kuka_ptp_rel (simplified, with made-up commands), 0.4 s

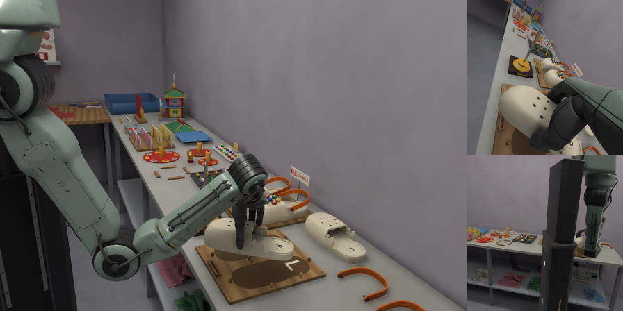R joints -49 18 111 38 -111 -51, 294 441 143, -1 1 -100, -51 86 1, 73, tips 21 11 149, 27 104 150, 5 103 150, -16 101 145. Torso joints 642. Base. Camera 827 -238 667, -61 72 -33, 75 66 4

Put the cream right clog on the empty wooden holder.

PTP_REL {A1 0.00, A2 -0.02, A3 0.07, A4 0.00, A5 -0.02, A6 0.02}
GRIP(58.5)
SET_base({forward 71.5, left 2.6, turn_left 4.26})
